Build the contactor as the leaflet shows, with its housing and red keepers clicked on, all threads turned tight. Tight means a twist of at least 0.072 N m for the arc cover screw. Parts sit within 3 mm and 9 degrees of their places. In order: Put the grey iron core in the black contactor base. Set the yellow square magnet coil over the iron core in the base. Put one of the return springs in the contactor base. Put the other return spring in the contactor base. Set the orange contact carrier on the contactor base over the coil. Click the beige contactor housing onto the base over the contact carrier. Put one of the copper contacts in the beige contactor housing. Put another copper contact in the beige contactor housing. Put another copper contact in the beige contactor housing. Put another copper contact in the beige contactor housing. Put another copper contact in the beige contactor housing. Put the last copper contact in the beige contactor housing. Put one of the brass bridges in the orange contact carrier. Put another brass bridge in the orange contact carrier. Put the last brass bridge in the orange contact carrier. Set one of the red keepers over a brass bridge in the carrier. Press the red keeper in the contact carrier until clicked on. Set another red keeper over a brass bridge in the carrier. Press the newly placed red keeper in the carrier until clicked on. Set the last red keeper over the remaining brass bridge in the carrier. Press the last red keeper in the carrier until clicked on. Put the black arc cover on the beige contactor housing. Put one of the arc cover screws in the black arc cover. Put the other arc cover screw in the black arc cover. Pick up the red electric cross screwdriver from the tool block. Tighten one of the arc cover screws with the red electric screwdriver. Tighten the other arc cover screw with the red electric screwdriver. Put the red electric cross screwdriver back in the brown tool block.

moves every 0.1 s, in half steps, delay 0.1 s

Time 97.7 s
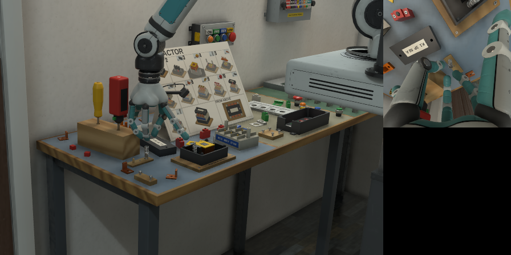C518 R475619599500600500429500430024t500480647i610465632m512516647r489516647l389464631e538478582

hold
hold
hold
R501514492
R501532486l497499497
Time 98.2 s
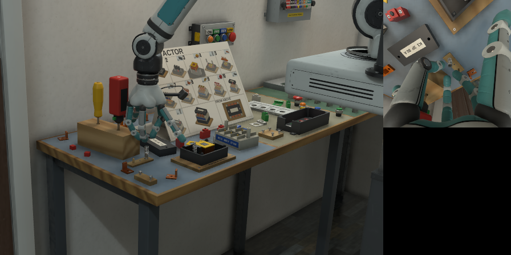C518 R474620599500600500426500432024t500480647i610465632m512516647r489516647l389464631e538479582

R501536488
R502530496
R502516500
hold
hold
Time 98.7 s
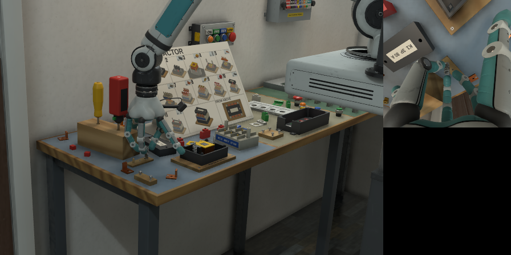C518 R473627597500600500427500432024t500480647i610465632m512516647r489516647l388464630e535484581

hold
Rt500502500m499499500r501498500l499500499
Rt500505500m497496500r503496500
Rr503496500
R504498500t500505500m497496500r503495500
Rt500505500m497496500r503495500
Rt500505500m497496500r503495500
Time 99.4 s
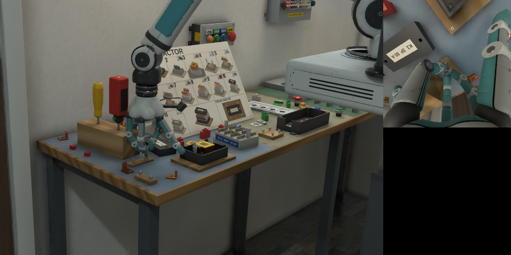C518 R474627597500600500427500432014t500485647i610465632m509512647r491512647l389464631e535484581

Rt500501500r504495500
Rt500503498m498497498r502497498
R502498500t500508496i501499499m496495496r504495496l500499500
Rt500512493i498501502m494493494r505493494l504501503
Rt500512493i495502504m494492494r506493494l506502505
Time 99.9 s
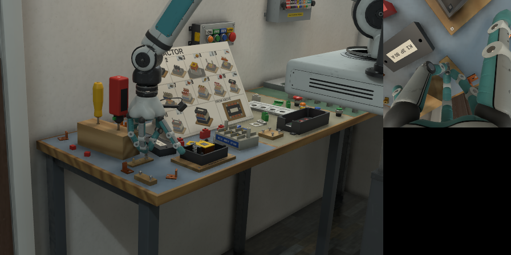C518 R474627597500600500427500432008t500487647i609464632m508510647r493509647l389464631e535484581

Rt500509494i493502505m495493495r505494495l506502505
Rt500507496i494502505m496494496r504496497l506502505
Ri494502504l506502505
Ri494502504l505502504
Rl503501502
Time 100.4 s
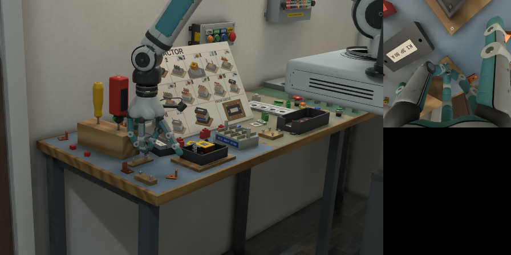C518 R474627597500600500427500432007t500488646i600467640m507510647r494508646l398467639e535484581

R502492500i495501503m497493496
R502484500
R502470500
R506454501500504500500
R518432504500516500500
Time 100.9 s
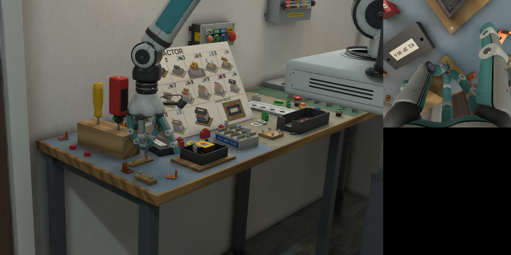C518 R473624597500600500427500432007t500488646i595469643m508510647r494508646l403469642e536482581

R535418509500530500500
R558438515500550500500
R574468519500566500500
R580484520500574500500t500509495i499501500m495492495r504495496
R580486520500576500500t500510494r505494495
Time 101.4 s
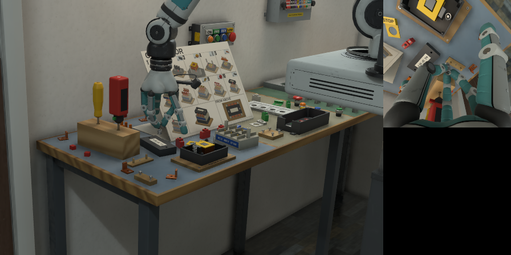C518 R485609600499600500407500463007t500488646i594469643m508510647r494508646l403469642e547467581

R582486520500576498500t500511494i498501501m494491494
R582484520500576498500i497501501r505494496
R583484522500576500500i496501502
R583486522500576500500
R580490520500574500500
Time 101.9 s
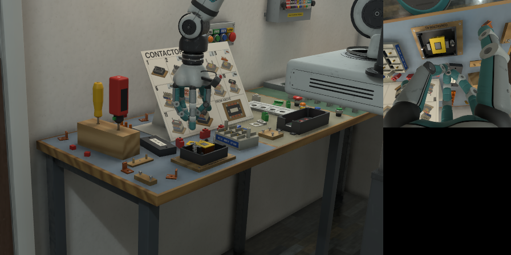C518 R506606606500600500405500533007t500489646i590471645m508510647r494508646l403469642e558458584

R576498519500570500500
R553522513500550500500
R529540507500526500500
R512532503t500508495m495491495r504495497
R506510501500502500500t500507496m496493496r503497498
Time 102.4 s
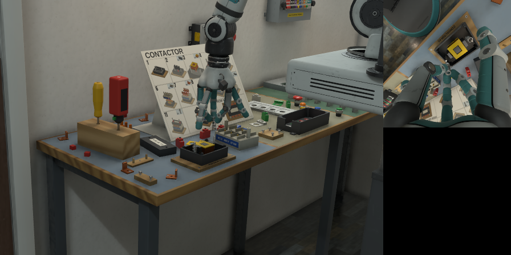C518 R522609610499600500434499575007t500489646i589471645m508510647r494508646l403469642e563456588

R502498500500500500500
hold
hold
hold
hold
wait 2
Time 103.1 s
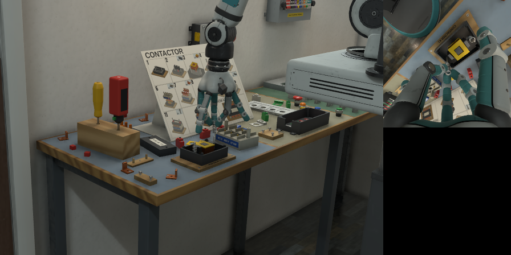C518 R522611610500600500435500576007t500489646i589471645m508510647r494509646l403469642e562456588

hold
R504500500
R504504500
R504510500
R502520500
R502528500
R502530500
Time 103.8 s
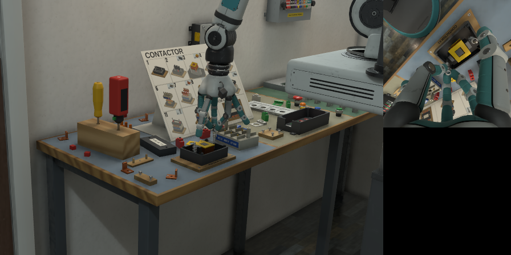C518 R522614610500600500435500576007t500489646i589471645m508510647r494509646l403469642e560458589

R502530500
R502530500
R502528500
R502518500t501508495m496491495r504496497
Rt501509495m495490494r505495496
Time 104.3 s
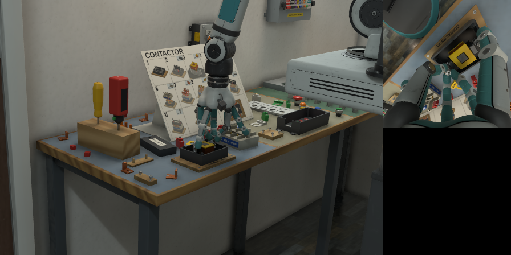C518 R522622610500600500435500576007t500488646i589471645m507510647r493509647l403469642e555464592

Rm496491495r504496497
Rt501510495r505495497
Rt501508496m497493496r504496497l498499499
Rt500503499m499497499r501499499l499500500
Rt500499500m500501500r500500499
Rr500501500l501500501
Rt500499499m501501499
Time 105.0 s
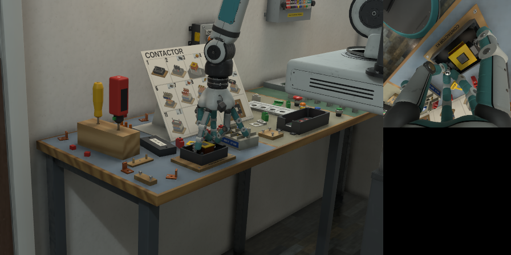C518 R522623610500600500435500576010t500487647i589471645m507511647r492509647l403469642e554465592

Rr500501500
Rt500497500i502500499m502502500r498503500l498500499
Rt500493499i509497495m504505500r495507499l494498496
Rt500493500i513496492m505506501r495507500l489497492
Ri513496492m504504500l491497493
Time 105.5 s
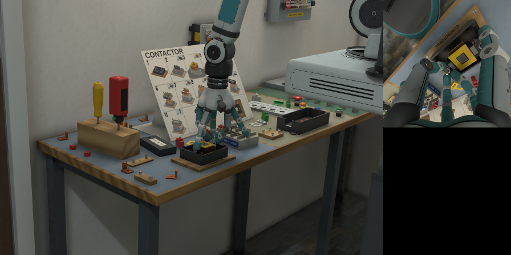C518 R522623610500600500435500576019t500482646i594469643m510514646r490514646l400467640e554465592

Ri513496491l495498496
Ri510497492m501501500l496498496
Ri508497493l496499496
hold
Rl497499498
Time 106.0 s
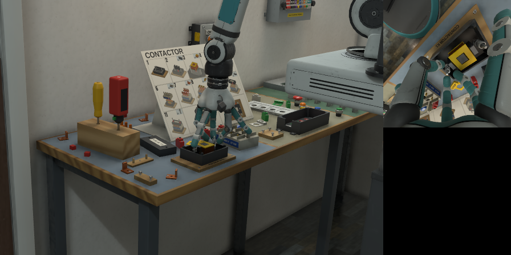C518 R522623610500600500435500576027t500478646i611464631m513518646r487517647l393465635e554465592

hold
Rl496499497
Rl496499496
R502492500l497499497
R502466500l497499497
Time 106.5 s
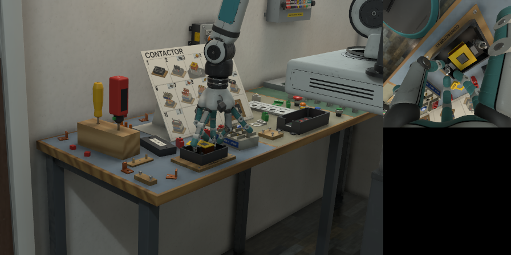C518 R522623610500600500435500576027t500478646i612463629m513518646r487517647l390464632e554465592

R502436500
R502406500
R498388502500504500500l497499497
R484384506500512500500
R467390511500522500500
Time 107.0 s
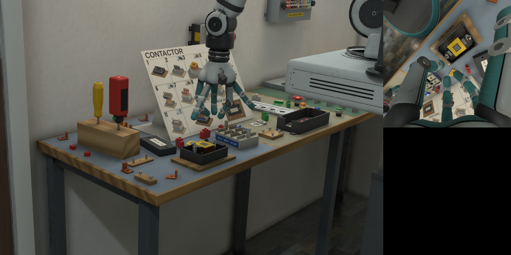C518 R521601610499600500437499577027t500478646i612463629m513518646r487517647l389464631e566453586

R442406520498536498500
R422422526498550498500
R405444531500560500500
R397460534500564500500
R393470534500566500500
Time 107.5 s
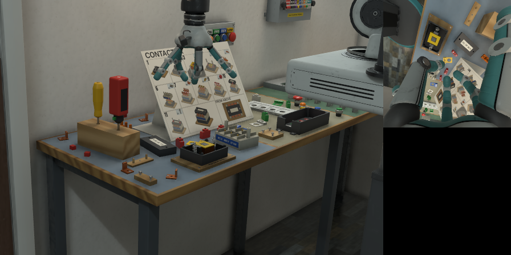C518 R501580616500600500474500597027t500478646i612463629m513518646r487517647l389464631e571449581

R393474534500568502500
R395484538500570502500
R396496544500570502500
R404522549500566502500
R419548554500558502500
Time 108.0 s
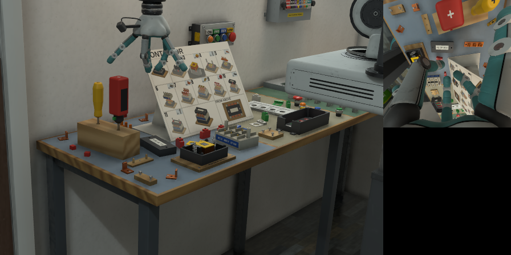C518 R472576627500600500537500593027t500478646i612463629m513518646r487517647l389464631e555462588

R441574558500548502500
R461590558502538502500
R475598555502530502500
R481602554500526502500
R483602554500524502500
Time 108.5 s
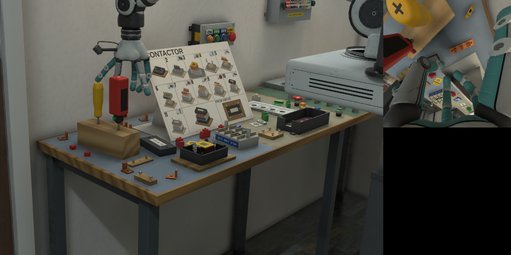C518 R458599641501600499570500572027t500478646i612463629m513518646r487517647l389464631e540487598

R483600552502522502500
R486582542502518502500
R491560531502514502500
R498528516
R503508506
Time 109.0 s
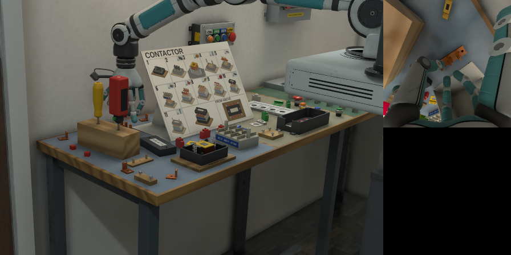C518 R454621652501600500581499558027t500478646i612463629m513518646r487517647l389464631e535515605

R502498502500500502500
R504498500
hold
hold
hold
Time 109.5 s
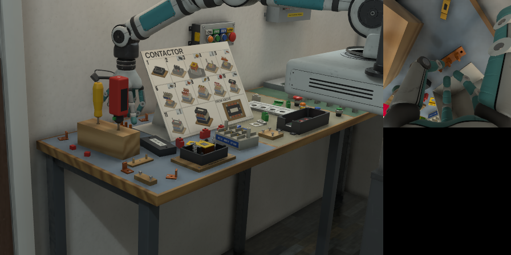C518 R454621653500600500581500558027t500478646i612463629m513518646r487517647l389464631e535516606

R503516506
R503532510
R505538508
R504530504
R504526500
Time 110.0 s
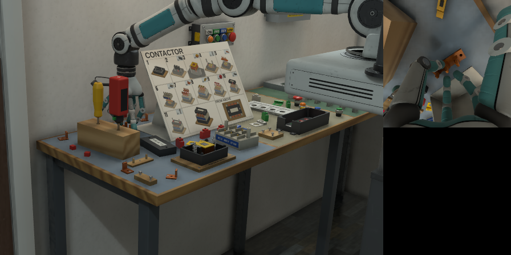C518 R454628654500600500581500558027t500478646i612463629m513518646r487517647l389464631e535523606

R504522498
R502514498
hold
R504498500
hold
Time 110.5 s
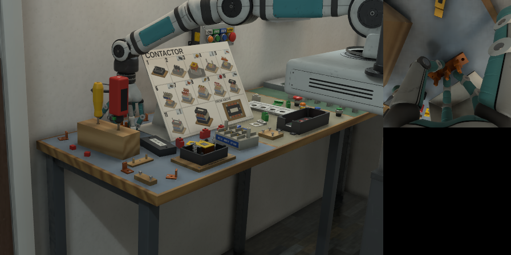C518 R454632654500600500581500558027t500478646i612463629m513518646r487517647l389464631e535528606

hold
Rt500501500m499499500r501499500l498499498
Rt500505500m497496500r503496500
hold
Rt500505500m497496500r504496500
Rt500505500m497496500r504496500
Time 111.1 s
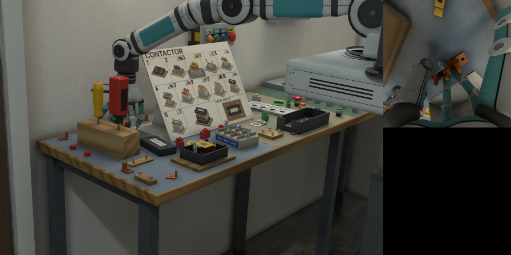C518 R454632654500600500581500558019t500483646i612463629m511514647r489514647l388463630e535528606

Rt500505500m497496500r503496500
Rt500499500m497496500r503495500
Rt500503498m498498498r502496498
Rt500510494i497501503m495493495r505492494l502501502
Rt500517490i494502505m493490492r508490491l505502505
Rt500517490i494502505m493489492r508489491l508503507
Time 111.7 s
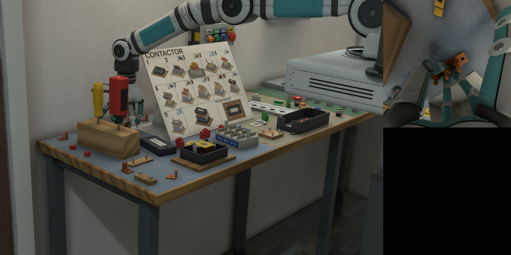C518 R454632654500600500581500558011t500486646i611464631m508511646r492511647l389464631e535528606

Ri494502505r508488492l508502506
Ri494502505r507488492l506502505
Ri494502504l506502504
Ri494502504l506502504
R504494500i494502504l504501503
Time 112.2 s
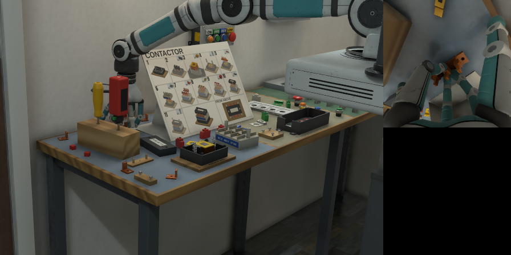C518 R454632654500600500581500558010t500486646i602467638m508511646r493511646l398467638e535528606

R504490500i494502504l504501503
R502484500i493502504l503501502
R504470498i495502503m494489493l499500499
R505454493500498500500
R508428481500492500500i497501501r506488492
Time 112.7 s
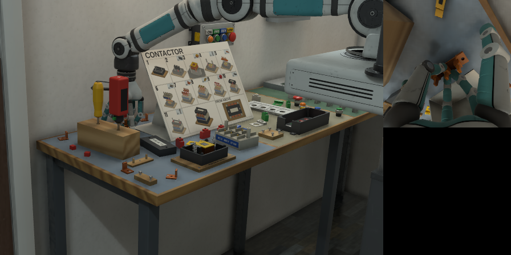C518 R454629654500600500581500558010t500486646i593469643m508511646r493511646l405469643e534525606

R511406469500484500500
R512390461500482502500
R514388456500480500500i499501501
R512388457500478500500
R512388457500478498500
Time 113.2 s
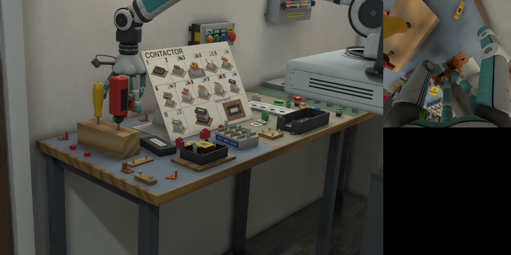C518 R456605646499600500573500569010t500486646i590471645m508511646r493511646l405469643e537497602

R514388458498480498500
R516388456498478498500
R523394452500472500500
R537406446500464500500
R560440440500448500500
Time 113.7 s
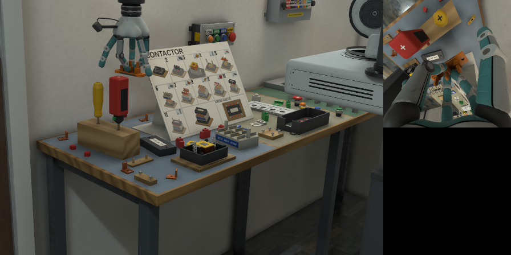C518 R460576634500600500556500583010t500486646i589471645m508511646r493511646l405469643e546474593

R582480438500436498500
R593522445500432498500m495488493r506487492
R594548453498434498500
R592560457498436498500
R590562457500438500500
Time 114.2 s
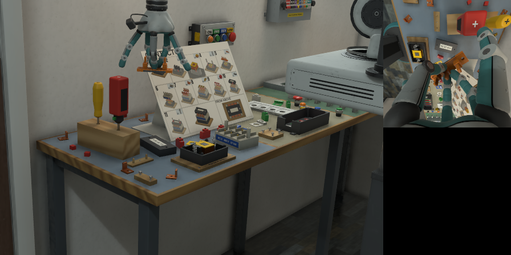C518 R480574618500600501503499600010t500486646i589471645m508510646r493510646l405469643e560457584

R590562457500438500500
R590564459500438498500
R589568461500438498500
R583572462500442500500
R567584469500456500500
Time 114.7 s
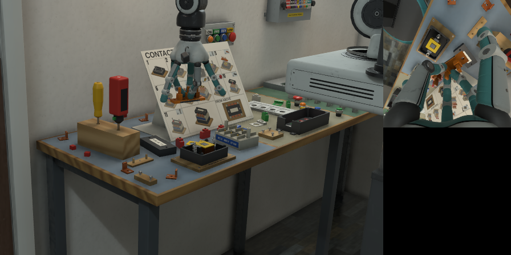C518 R504592607500600501447500585010t500486646i589471645m508510646r493510646l405469643e565452581

R548592479500470500500
R525580490498482500500
R512558497t500517490r505487493
R506530499500500500500
hold
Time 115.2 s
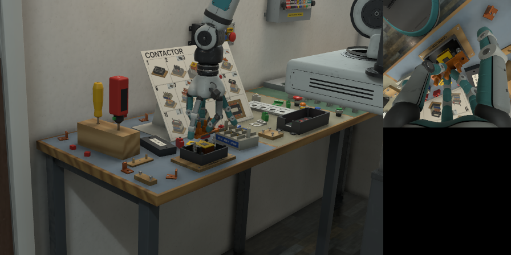C518 R515615602500600500427500568010t500486646i589471645m508510646r493510646l405469643e556460585

hold
R502496500
hold
hold
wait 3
R502498502500502498500
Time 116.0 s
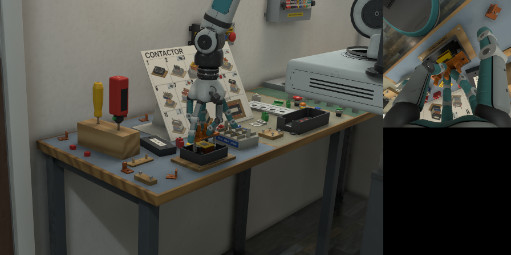C518 R515615602500600500427500569010t500486646i589471645m508510646r493510647l405469643e555460585

R500500502502504498500
R500502502
R504506500
R504512500
R504514500
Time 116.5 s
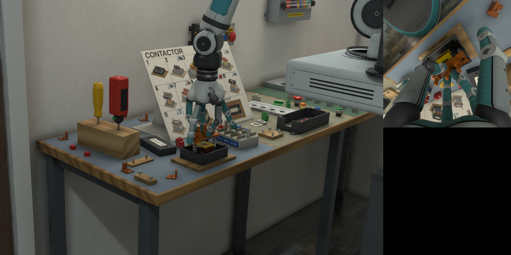C518 R515616602501600501428500570010t500486646i589471645m508510646r493510647l405469643e555461585

R502508500
hold
hold
Rm496488493r505487492
Rt500513493m497491495r504490494l496499498
Rt500504498m499497499r501497499l499500499
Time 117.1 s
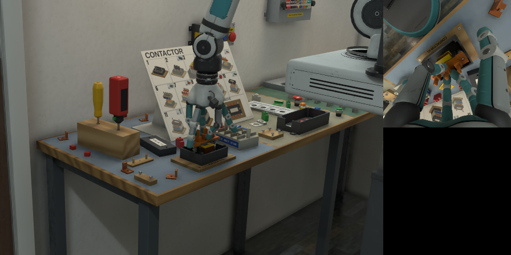C518 R515618602501600501428500570011t500486646i589471645m508510646r492510647l405469643e553463586

Rt500500499m500501500r500501500l501500500
Rt500500499l502500501
Rt500500499m501500499r499500499l503501502
Rt500499500m501500500r499500500
Rt500497500i504499498m502502500r497503500l498500499
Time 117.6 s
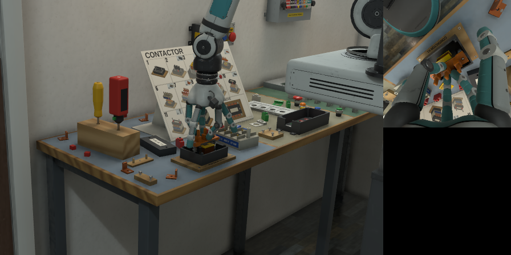C518 R515618602501600501428500570014t500484647i589471645m509512646r492512647l406470644e553463586

Rt500493500i511496494m504506500r495506500l490497494
Rt500491500i515495490m506508500r494508500l486495490
Rt500490500i516495489m507510500r493509500l488496491
Rt500490500i511496491m507510501r493510500l490497492
Rt500489500i508497493m507510501r493510500l494498494
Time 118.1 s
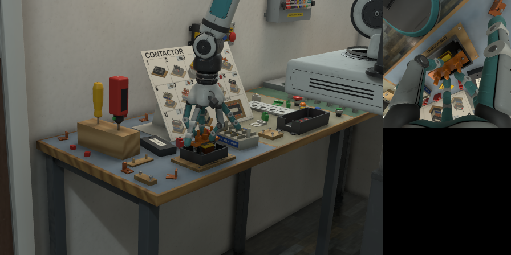C518 R515618602501600501428500570037t500473647i606466635m516521646r485521647l393465635e553463586

Rt500489500m507510500r493510500l495498496
Rt500489500i503499497m507510500r493509500l497499497
Rt500489500m507510500r493509500
Rt500489500m507510500r493509500
Rt500489500m507509500r493510500
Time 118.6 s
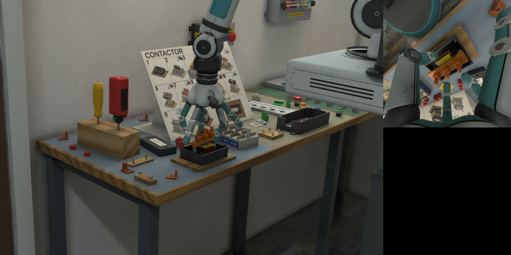C518 R515618602501600501428500570073t500455647i612464630m526536647r474535647l388464629e553463586

Rt500489500i501500500m507509500r493510500
Rt500489500m507509500r493510500
Rt500489500m507509500r494509500
Rt500489500m507510500r494509500
Rt500490500m506509500r494509500
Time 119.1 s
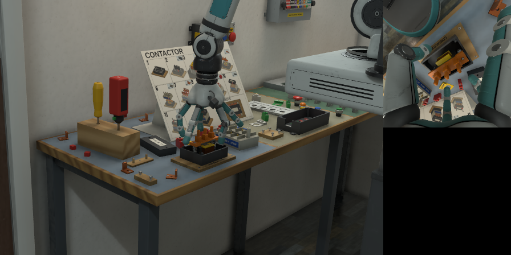C518 R515618602501600501428500570108t500437647i613464629m537550647r464549647l387463629e553463586

hold
Rr497504500
hold
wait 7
R502492500
R502464500
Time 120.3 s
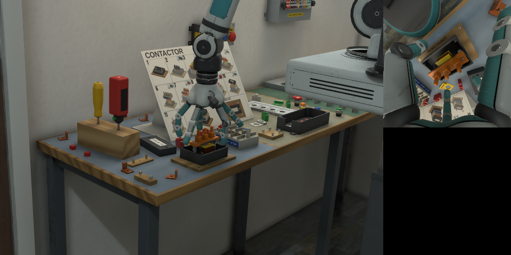C518 R515618602501600501428500570125t500429647i613464629m541557647r458557647l387463629e553463586

R504436504500504500500
R516426517500520500500
R527434534500540500500
R537468551500560500500
R542502560500572500500
